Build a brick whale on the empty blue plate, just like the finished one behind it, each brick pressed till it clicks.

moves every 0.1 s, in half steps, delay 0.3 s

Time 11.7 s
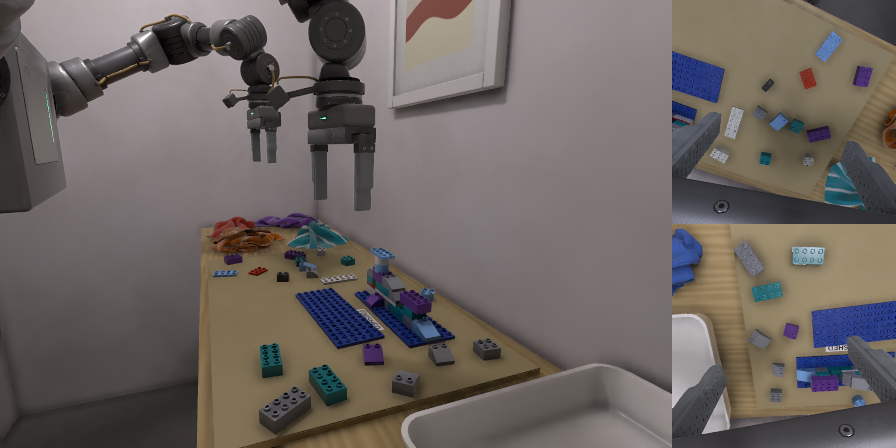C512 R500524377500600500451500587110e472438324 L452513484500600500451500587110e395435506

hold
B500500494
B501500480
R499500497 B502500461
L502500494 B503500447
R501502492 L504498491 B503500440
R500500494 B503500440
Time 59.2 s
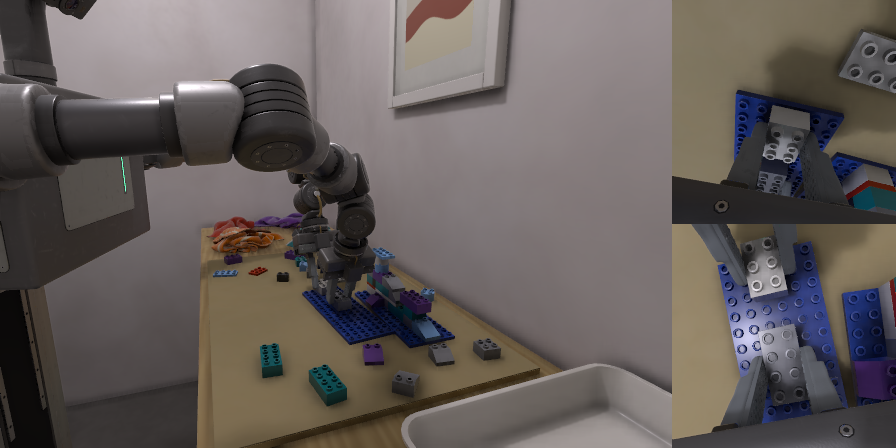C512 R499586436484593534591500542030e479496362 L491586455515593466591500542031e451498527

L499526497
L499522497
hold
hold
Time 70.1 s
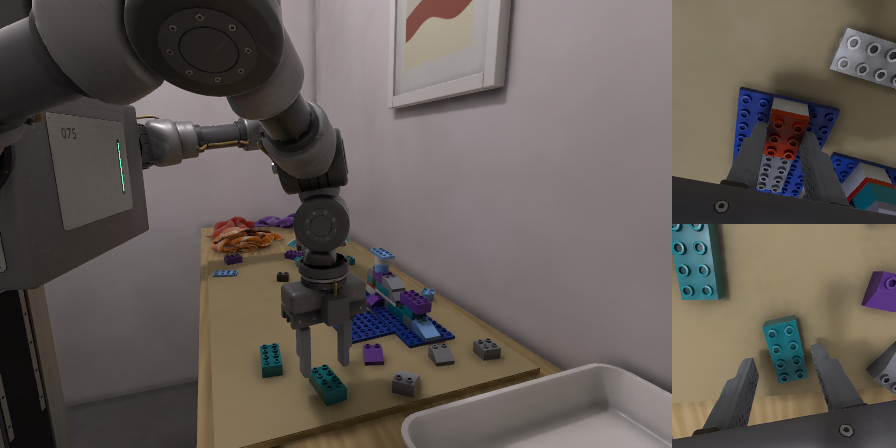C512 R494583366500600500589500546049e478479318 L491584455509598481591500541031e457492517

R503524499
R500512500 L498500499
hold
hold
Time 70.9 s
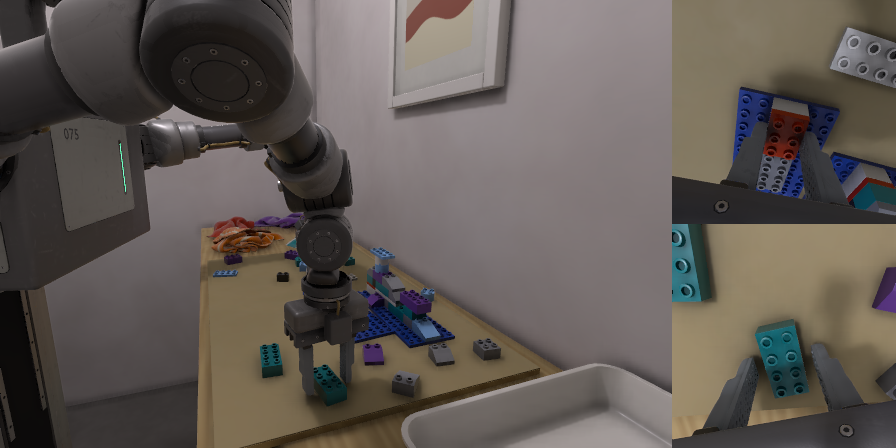C512 R495589366499600500589500546049e479483319 L491584455509598481591500541031e457492517

R500500500500500500466
hold
hold
hold
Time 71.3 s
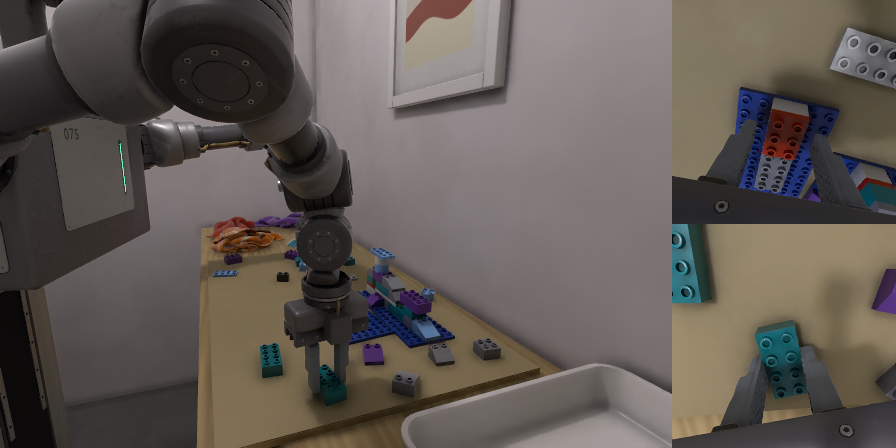C512 R495589366499600500589501546030e479483319 L491584455509598481591500541050e457492517

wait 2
R500488500 L498478499
R500472500 L498454499502500501500
R498456499 L500420500504500501500e492440493
R496450499 L500400500509502506500e493422480
R498458499 L502398501518500509500e501414455
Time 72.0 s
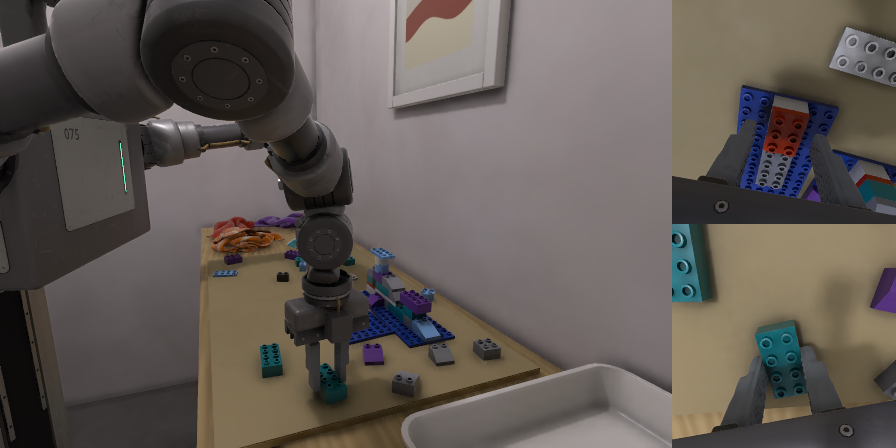C512 R495588366499600500589500546030e479483319 L491581455509598481591500541050e457491517

R500474500 L504412500526500510500
R500488500 L510438502524500510500
L513466505518500509500e508458447
L510486506e505474467
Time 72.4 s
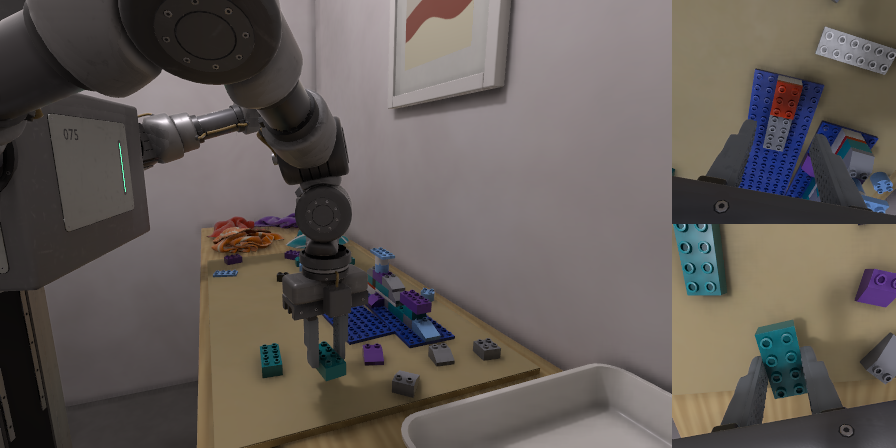C512 R495579366500600500589500546030e477477317 L491562455504599489591500541050e456477513

hold
hold
R500500500
hold
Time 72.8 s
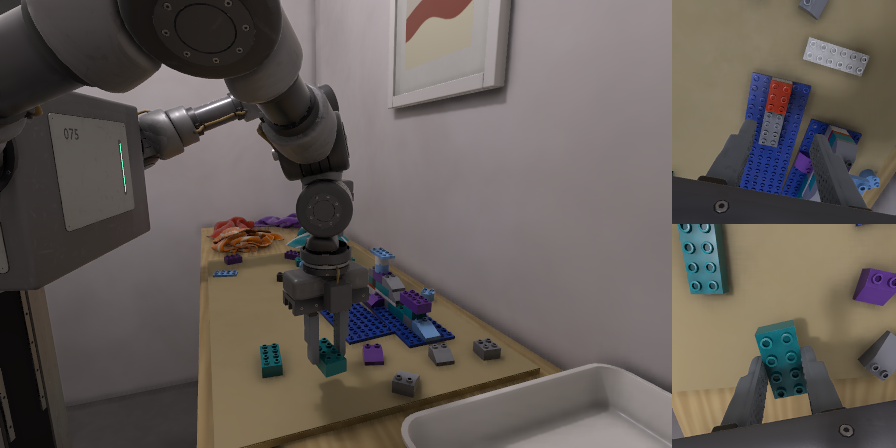C512 R495578366499600500589501546030e476475317 L494555456499600500591501541050e458467502

B500500505
B500500518
L499500502 B500500537
R500498506 L498500506 B500500552
B500500561
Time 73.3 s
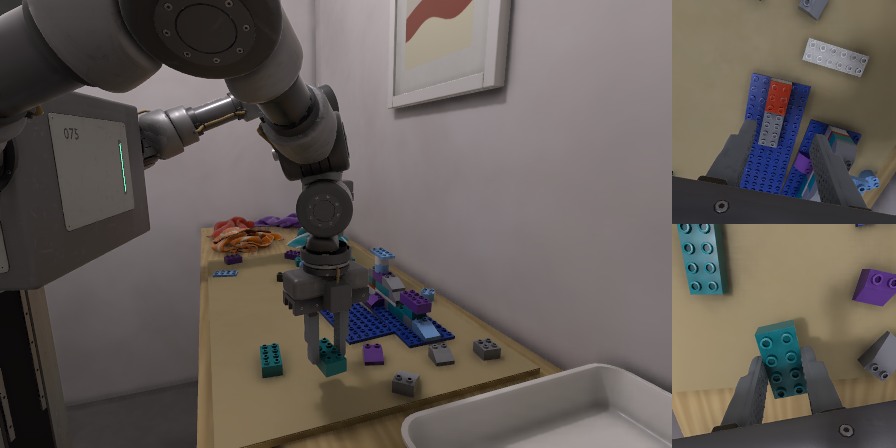C512 R495578366499600500589500546030e477475318 L493556456499600500591501541050e457467503

B500500561
R500500500 B500500553
B500500538
R500500496 B500500518
